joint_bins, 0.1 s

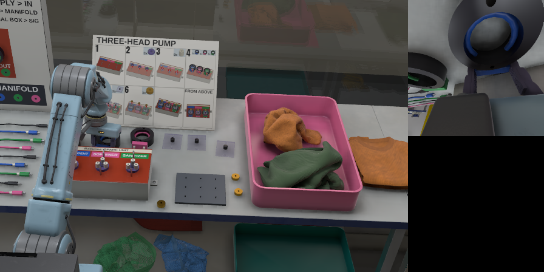R joints 6 46 4 87 -21 67 -9, 609 -26 17, -17 3 -98, -18 -98 0, 49. Torso joints 471. Camera -809 -322 1177, 79 -3 -61, 1 -100 5

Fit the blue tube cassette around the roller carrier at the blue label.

128 126 128 127 127 131 127 140 128
